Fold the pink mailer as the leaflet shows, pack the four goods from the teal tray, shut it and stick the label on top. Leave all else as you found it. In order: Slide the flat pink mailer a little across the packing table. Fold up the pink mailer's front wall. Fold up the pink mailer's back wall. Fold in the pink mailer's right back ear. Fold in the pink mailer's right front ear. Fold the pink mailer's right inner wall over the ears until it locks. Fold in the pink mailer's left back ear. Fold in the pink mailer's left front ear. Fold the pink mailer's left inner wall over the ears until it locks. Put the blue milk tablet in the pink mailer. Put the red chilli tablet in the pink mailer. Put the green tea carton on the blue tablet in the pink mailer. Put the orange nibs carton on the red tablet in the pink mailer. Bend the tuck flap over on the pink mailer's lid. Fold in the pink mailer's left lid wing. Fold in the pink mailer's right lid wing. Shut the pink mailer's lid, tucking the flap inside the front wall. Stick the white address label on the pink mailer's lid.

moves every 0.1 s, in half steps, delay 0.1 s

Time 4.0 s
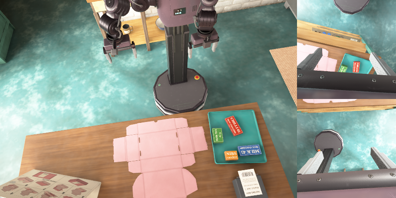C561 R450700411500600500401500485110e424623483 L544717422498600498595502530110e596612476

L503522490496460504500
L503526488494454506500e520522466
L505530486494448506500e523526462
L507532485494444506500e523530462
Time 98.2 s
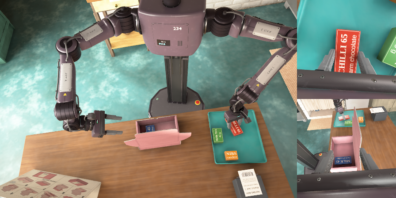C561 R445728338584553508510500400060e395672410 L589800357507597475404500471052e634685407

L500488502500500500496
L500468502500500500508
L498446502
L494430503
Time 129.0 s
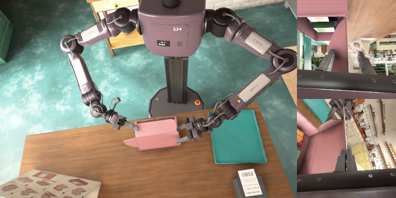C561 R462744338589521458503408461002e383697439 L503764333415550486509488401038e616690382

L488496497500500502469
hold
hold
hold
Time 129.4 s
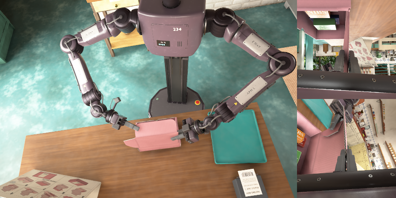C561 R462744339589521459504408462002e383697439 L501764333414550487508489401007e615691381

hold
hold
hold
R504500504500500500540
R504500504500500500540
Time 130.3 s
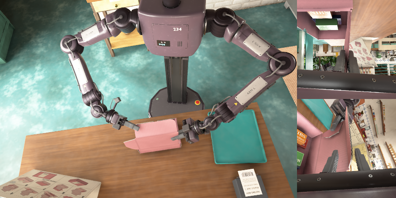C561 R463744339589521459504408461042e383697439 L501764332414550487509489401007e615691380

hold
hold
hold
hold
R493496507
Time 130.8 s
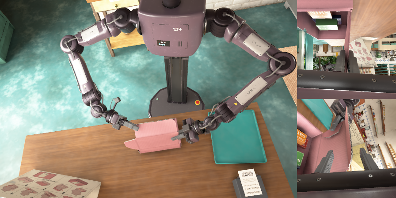C561 R463744339589521459504408461060e383697439 L501764332414550487509489401007e615691380

R477492514
R461488515504502500500
R449486505512508503500
R453486486522514504500
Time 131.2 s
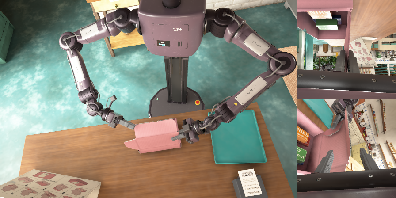C561 R453742340587525457503411455060e381694444 L501763332414550487509489401007e615691380

R469490463534520507500
R479492446541526510500
R483492442543528510500
R485492444543528510500e511486447
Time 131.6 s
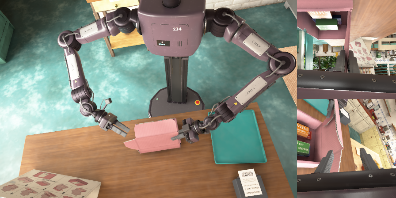C561 R448741330577541452498426433060e382692439 L501764332414550487509489401007e615691380

R483490444543526510500
R483496446541526510500
R485506446539526510500
R492526455531520509500 L502498502
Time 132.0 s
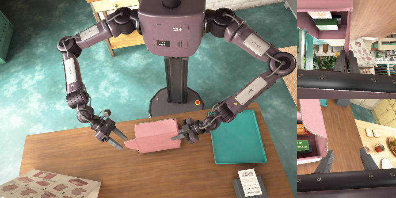C561 R444740317564561454487450414060e386689425 L501764332414550487509489401007e615691381

R503552468518512506500
R510568483508506501500
R514568495
R513552509500498498500
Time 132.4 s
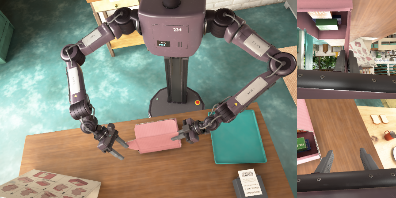C561 R446754312561567457482458411060e391693417 L501764332414550487509489401007e615691381

R511536529503494494500
R504524545507492491500
R499518556509492489500
R503512558513488485500
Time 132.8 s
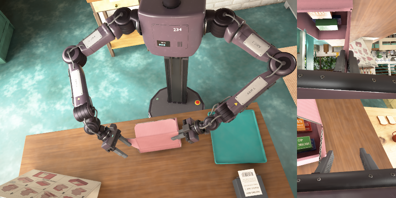C561 R447760320567564463484463408060e390695420 L501764333414550488507488401007e615691380

R513510553516482481500
R528510545516478479500
R543510538518476480500
R552508527518476482500
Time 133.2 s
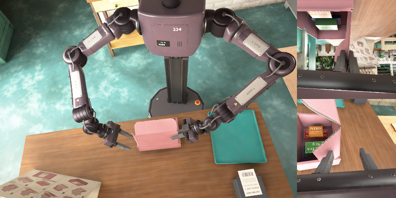C561 R452763329580557481494476403060e392697417 L500764333414550490506489401007e615691380

R557502515516478483500
R558500507513480489500
R554496497511484493500
R545496494506490497460
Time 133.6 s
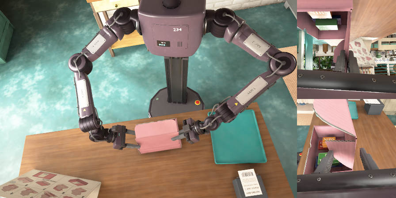C561 R463763330586550499506487401060e401697405 L501764332414550487509489401007e615691381

R532498499502494498460
R518498504500498500460
R508496503500500500500
hold
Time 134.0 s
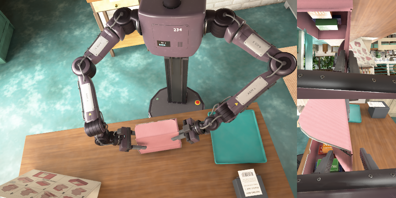C561 R468763329587550502509488401042e404698402 L501763332414550486510489401007e615691381

R500498502500500500460
R500498502500500500465
hold
hold
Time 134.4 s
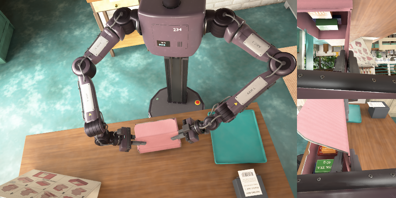C561 R468763329587550503510489401009e404697402 L501764333414550488507489401007e615691381

hold
hold
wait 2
R502500502498504500540 L500498500500496500540
R502500502498504500540 L500498500498496500540
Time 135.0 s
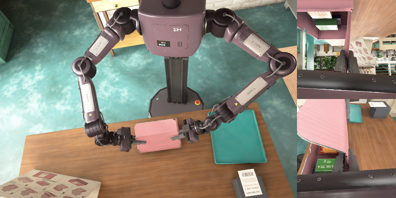C561 R468763330587550503510489401008e404697402 L501764333414550488507489401006e615691381

R502500502500502500540 L500498502498496500540
R502498502500502500540 L500496502500496500540
R502498500498504500540 L500498502500498500540
R500498502498502500540 L500500502500498500540
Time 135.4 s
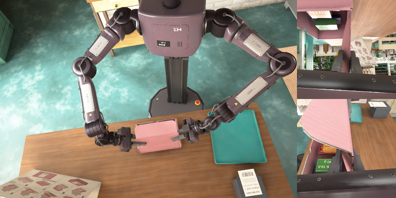C561 R468763329587550503510488401037e404697402 L501763332414550487509488401029e615691381

R500498504500502500540 L500500504500498500540
R500498502500502500540 L500498504500500500540
R500500502500500500540 L500498502500500500535
R502498502500500500528
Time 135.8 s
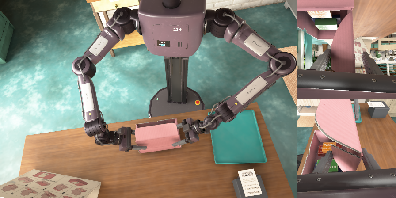C561 R468763329587550502509488401087e404698402 L501763332414550486509488401094e615691381

R502498504
hold
R499500510 L501500510
R496500520e491496507 L500502520
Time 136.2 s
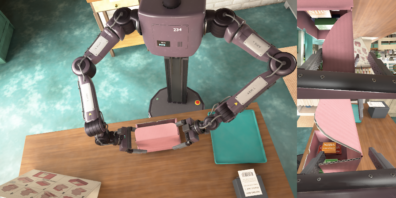C561 R468763329587550502509488401100e403698403 L501763333414550486509488401100e616691381

R494502528 L500502526498500500500
R493502530498500500500 L497502528
R486494523500500504500 L508500525500500496500
R471482511503500510500 L531496515507500491500
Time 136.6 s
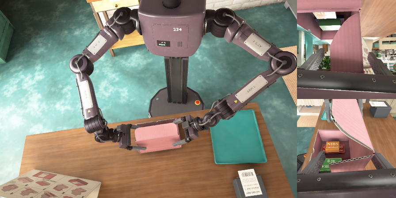C561 R466764335586551501509488401100e399697408 L501764338415551486509488401100e618691383

R452466500508502519500 L556492507511500485500e519466514
R432452496512502527500 L576492509516500477500
R435434490511502529460 L573498517516498473470
R457418484508502523500 L549514531515498469500
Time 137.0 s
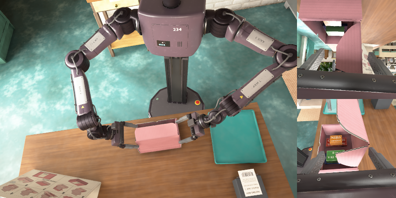C561 R454756334577563504508495400100e398685406 L513763339422562491509496400100e623684388

R488408477503502516500 L524532540509500467500
R517406471499502508500e526440476 L502546548505500466500
R549422472e526452476 L489552551503500466500
R580452483498502502500 L484550545503500472500
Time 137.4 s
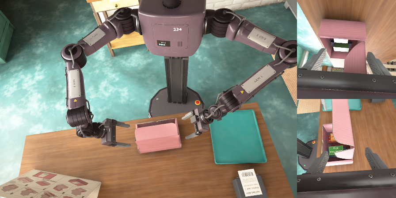C561 R453736328571570503507498400070e402673402 L517771349440580495509500400080e619683383

R597482493 L479544530502500480500e450506455
R602500499 L475540514e453508462
R584516504e522532476 L478534504
R550532506 L488526501500500500500
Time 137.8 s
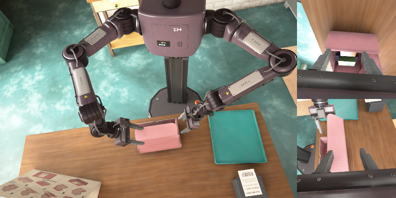C561 R474733326570571503506497400060e405677398 L513781354450587496509500400070e610685376

R519528508500500498500 L494518501
R505512507 L498514502
L500510504
hold
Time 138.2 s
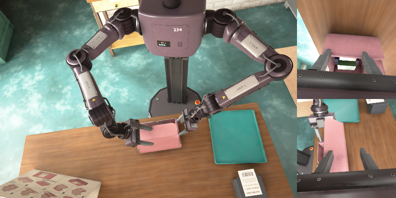C561 R479738326571571503506498400060e406680398 L511785353450586495509500400070e609687375

L502506504
hold
hold
hold
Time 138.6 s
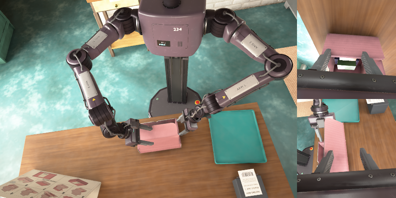C561 R479738327571571503506498400060e406680398 L511785353449586495509500400070e609687375

hold
R498500504
hold
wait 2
R498510518500500502500
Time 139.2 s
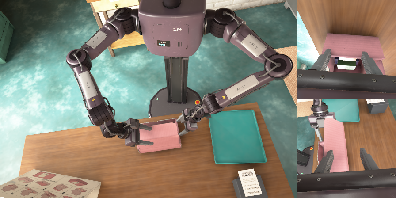C561 R478738327571571503506498400060e406680398 L511785353449586495509500400070e609687375

R497520534499500506500
R496528546499500508500
R496532550499498508500
R496534550499498508500
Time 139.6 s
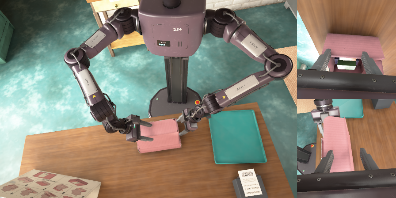C561 R478744335567574503507498400060e400683403 L511785353449586495509499400070e609687375

R496538548499500510500
R496542546499500514500
R496546544499500516500
R499548536499500516500
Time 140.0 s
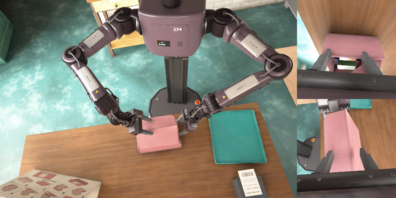C561 R477754346558581502507497400060e397685407 L511785353449586495509499400070e609687375

R499548528499500516500
R500548520497500516500e507504491
R501548514497500516500
R501544508495502514500
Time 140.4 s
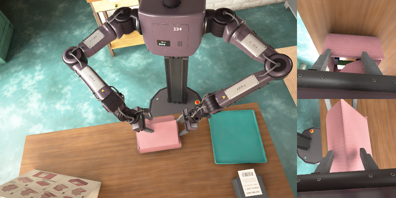C561 R476763350549587501508497400061e397686407 L511785353449586495509499400070e609687375

R500542504493502511500
R500536504487504507500
R500530504482508504500
R498524504478510500500
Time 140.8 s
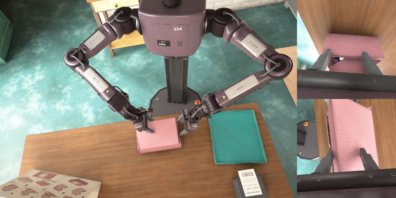C561 R476771352543590493505490401061e396690409 L511785353449586495509499400070e609687375

R498520504476512498500
R497520506476512498500
R497518508480510498497
R501516510496502500509
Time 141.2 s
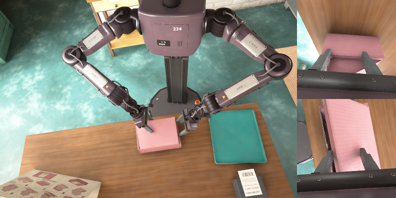C561 R475775353543587475497473404061e391693417 L511785353449586495509499400070e609687375

R505514514514494501500
R507514517524490502500
R509512515528486501500
R505510512530486501500
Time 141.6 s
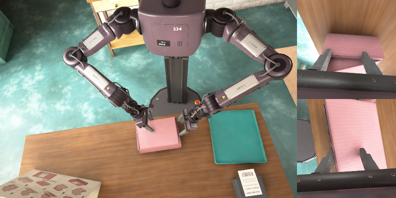C561 R476778356543590489503486401060e394693412 L511785353449586495509500400070e609687375

R501510510530486503500e539490449
R499514508530486503500
R498514504528486503500
R498514504526488502500
